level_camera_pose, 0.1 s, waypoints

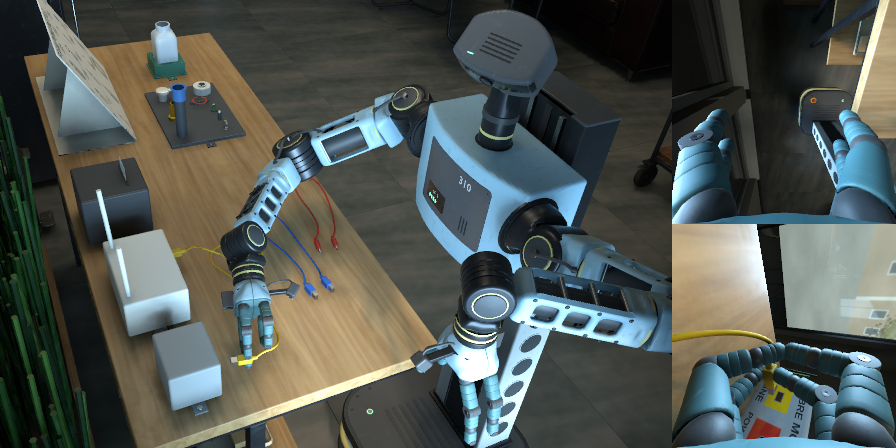R -68 971 804, 20 38 -90, 8 -93 -37, 0, tips 19 -5 109, 19 7 109, -19 -5 122, -19 -27 131. L 232 823 623, 0 100 0, -43 0 90, 112, tips 19 66 131, 19 -66 131, -19 -66 131, -19 66 131. Base. Camera 1863, 4 64 77, 100 -7 0
R483743451520538410508407463000t500500500i500500500m500500500r500500500 L558706406500600500457500590112t500500500i500500500m500500500r500500500 B500500500

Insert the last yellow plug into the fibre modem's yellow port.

R480742449529536411509407466000t500502498i500497499m500491494r500520494
